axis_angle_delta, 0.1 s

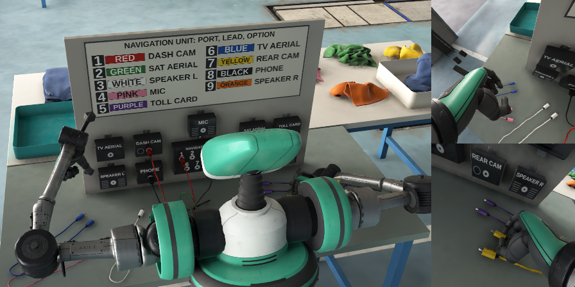R 474 -315 5, 3 32 -95, 100 -9 0, 1, tips 18 35 106, 19 58 108, 7 44 67, -9 40 59, -21 40 54. L 459 397 247, 11 -41 -91, -61 -74 26, 12, tips 17 -28 107, 17 -66 108, 6 -44 75, -10 -40 66, -22 -39 59. Base. Camera -889 367 1272, 79 -23 -57, -25 -97 3

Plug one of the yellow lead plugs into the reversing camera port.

right position: -0.4 0.1 3.1; rotation: 0.02 -0.04 -1.00 1.3; gripper: 0.0; thumb: 0.2 2.0 -1.2; index: 0.4 -1.8 -1.3; middle: 0.0 0.0 -0.2; ring: 0.0 0.1 -0.1; little: 0.0 0.1 -0.1
left position: 0.0 0.0 0.0; gripper: 1.2; thumb: 0.0 0.0 0.0; index: -0.1 -0.1 0.0; middle: 0.0 0.0 0.0; ring: 0.0 0.0 0.0; little: 0.0 -0.1 0.0
base: 0.0 0.0 0.0
